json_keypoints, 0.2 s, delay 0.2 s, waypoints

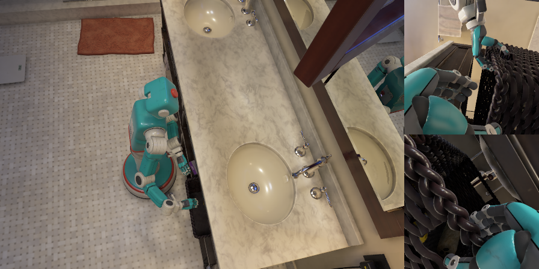R 210 -400 204, 40 5 -92, 91 5 40, 34, tips 10 9 82, 14 53 83, 2 52 83, -8 53 80, -18 54 72. L 208 -239 249, 44 -50 -75, 16 86 -48, 40, tips 10 -6 82, 14 -56 83, 3 -56 82, -8 -56 80, -18 -58 72. Camera 63 -691 1679, 17 41 -90, 97 -21 9
{"right": {"points": [162.4, -406.7, 313.7, 185.7, -401.5, 193.1, 234.8, -399.1, 214.7], "thumb": [10.0, 9.1, 82.0], "index": [13.9, 53.0, 82.7], "middle": [2.1, 52.4, 83.0], "ring": [-8.0, 53.3, 80.4], "little": [-18.1, 54.5, 72.3]}, "left": {"points": [155.9, -179.4, 338.9, 213.1, -213.5, 234.6, 203.6, -265.5, 263.8], "thumb": [10.1, -5.7, 81.8], "index": [13.5, -56.0, 82.9], "middle": [2.7, -56.0, 82.4], "ring": [-8.0, -56.4, 80.2], "little": [-18.4, -58.3, 71.6]}}

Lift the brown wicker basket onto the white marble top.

{"right": {"points": [167.3, -446.8, 316.3, 188.1, -444.7, 195.2, 237.6, -441.4, 215.6], "thumb": [10.1, 8.4, 82.6], "index": [14.0, 52.7, 83.2], "middle": [2.2, 52.6, 83.0], "ring": [-8.0, 53.4, 80.4], "little": [-17.6, 54.4, 72.1]}, "left": {"points": [157.2, -202.4, 343.6, 216.7, -226.4, 237.8, 207.8, -280.6, 262.1], "thumb": [10.2, -5.1, 81.6], "index": [13.5, -56.1, 82.9], "middle": [2.7, -56.6, 82.5], "ring": [-8.0, -56.2, 80.2]}}
